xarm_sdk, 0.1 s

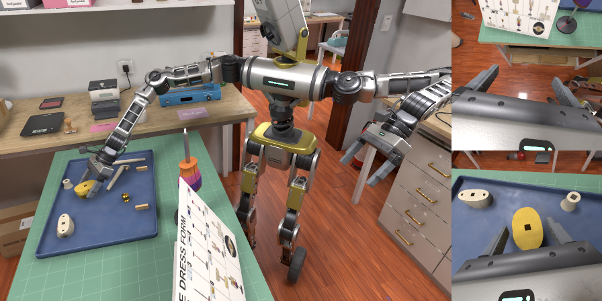R 599 -543 34, 66 -25 -71, -36 -93 0, 78. L 369 322 284, 50 -42 -76, -77 -62 -16, 110. Base. Camera 1057 302 751, -73 -40 -56, -48 88 0
right.set_servo_cartesian([598.6, -543.2, 34.0, -179.9, -44.9, -21.0])
right.set_gripper_position(602)
left.set_servo_cartesian([368.8, 321.8, 284.2, -168.1, -39.0, -58.5])
left.set_gripper_position(850)
base.move(0.0, 0.0, 0.0)

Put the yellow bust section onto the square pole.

right.set_servo_cartesian([599.4, -544.0, 28.6, -179.7, -45.3, -21.5])
left.set_servo_cartesian([368.8, 321.9, 284.4, -168.1, -39.0, -58.5])
